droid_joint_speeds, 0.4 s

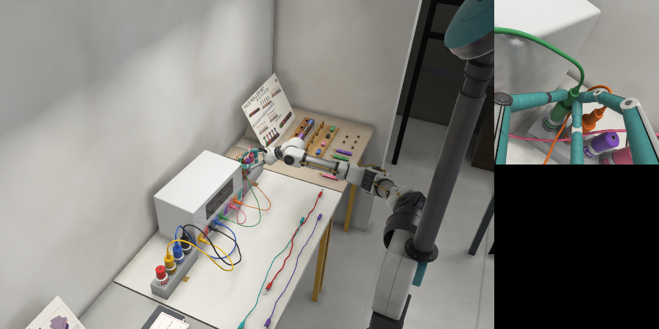R joints 43 53 -36 76 65 -36 86, 819 -492 1016, 84 17 -51, 19 -98 -2, 5, tips 0 -19 197, 5 1 199, -1 1 199. Torso joints 430. Base. Camera -9 978 2341, 37 -69 -62, -88 -47 0

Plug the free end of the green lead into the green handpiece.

[0.26, -0.13, 0.08, -0.55, 0.86, -0.33, -1.21, 0.70, 0.000, 0.000, 0.000, 0.000, 0.000, 0.000, 0.000, 0.000, 0.000, 0.000, 0.000, 0.000, 0.000]
